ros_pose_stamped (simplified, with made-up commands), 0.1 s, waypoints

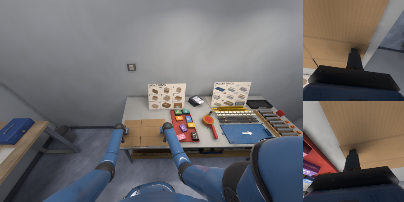R 539 -210 29, 29 -5 -96, 15 99 0, 0. L 594 155 24, 28 -4 -96, 15 99 0, 0. Base. Camera 104 -13 933, 69 -12 -72, -17 -99 0
right_pose: {position: {x: 0.5394, y: -0.2103, z: 0.0286}, orientation: {x: 0.073, y: 0.986, z: -0.013, w: 0.149}}
right_gripper: {position: 0.0000}
left_pose: {position: {x: 0.5938, y: 0.1552, z: 0.0241}, orientation: {x: 0.074, y: 0.987, z: -0.011, w: 0.141}}
left_gripper: {position: 0.0000}
base: {forward: 0.0000, left: 0.0000, turn_left: 0.000}

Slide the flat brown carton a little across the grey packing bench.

right_pose: {position: {x: 0.5211, y: -0.2076, z: 0.0253}, orientation: {x: 0.077, y: 0.988, z: -0.012, w: 0.131}}
right_gripper: {position: 0.0003}
left_pose: {position: {x: 0.5784, y: 0.1574, z: 0.0258}, orientation: {x: 0.076, y: 0.988, z: -0.010, w: 0.130}}
base: {forward: 0.0008, left: -0.0003, turn_left: 0.000}
